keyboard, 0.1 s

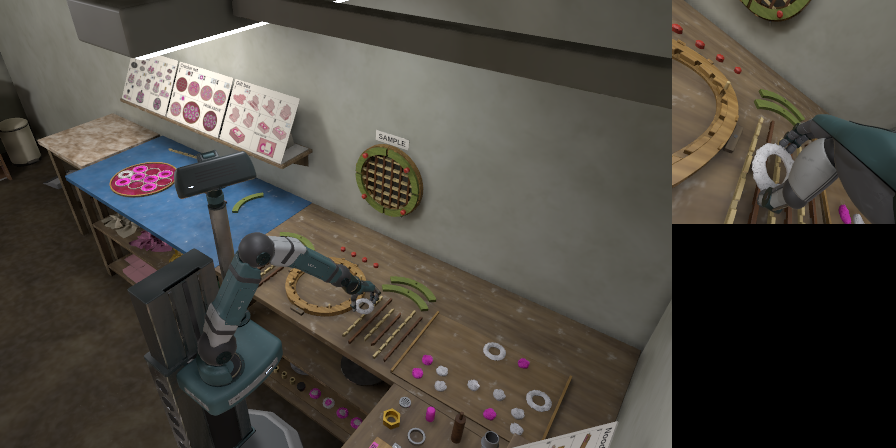R 89 1294 1272, 0 100 0, 85 0 53, 66, tips 15 6 124, 24 88 125, 6 87 125. Base. Camera 1393, -1 59 81, 100 1 0

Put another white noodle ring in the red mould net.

> a2 w1 x15
